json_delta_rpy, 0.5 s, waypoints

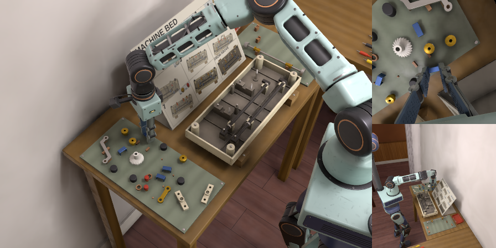R 585 -7 27, 1 0 -100, 81 -58 0, 24. Base. Camera 160 663 1093, 25 -56 -79, -92 -40 -1

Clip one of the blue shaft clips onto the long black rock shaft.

{"arm": {"position": {"x": -21.9, "y": -10.6, "z": 66.0}, "rotation": {"roll": -0.1, "pitch": 0.0, "yaw": 3.6}, "grip": 0.00}, "base": {"forward": -0.2, "left": -0.2, "turn_left": 0.0}}
